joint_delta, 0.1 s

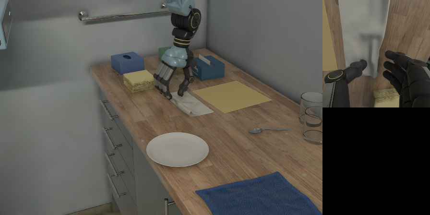R joints 12 66 27 91 -39 45 -157, 708 78 36, -20 -3 -98, -96 -20 20, 43, tips 0 -36 176, 30 30 178, 0 30 178, -30 31 178. Torso joints 777. Camera 293 -1194 638, 25 86 -45, 96 -29 -2

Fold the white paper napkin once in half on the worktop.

R505480503517496482505479t500513500i500489500m500489500r500489500
